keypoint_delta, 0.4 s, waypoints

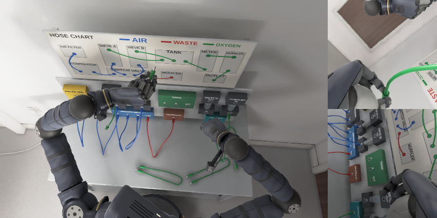R 187 923 315, 25 94 23, -69 0 73, 24, tips 16 20 124, 15 75 125, 7 43 69, -10 40 60, -22 40 54. L -46 642 406, 53 -1 85, -85 0 53, 0, tips 16 -37 124, 16 -59 125, 7 -45 63, -10 -43 56, -22 -41 51. Base. Camera 1442, 0 91 42, 100 1 0

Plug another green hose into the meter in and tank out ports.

R500500500503500497497500503t499499500i500500500m500500505r500499506l501499505 L500500500t502473487i506531484m500500500r500501500l501501501 B500500500
